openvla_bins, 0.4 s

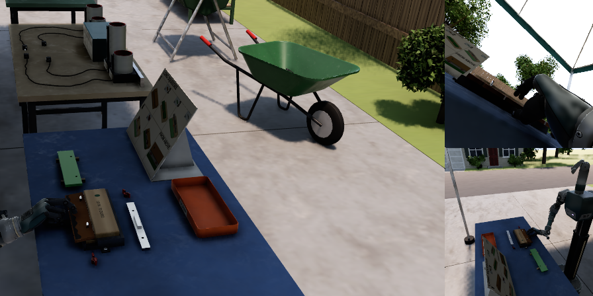R -451 201 1736, 86 24 46, 40 -87 -29, 25, tips 15 28 124, 24 68 125, 7 68 125, -10 40 66, -22 39 59. Base. Camera 999, 8 -90 -43

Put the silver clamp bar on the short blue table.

130 128 129 129 129 126 79 128 127 128 128 128 128 128 128 128 128 128 128 128 128 128 128 128 128
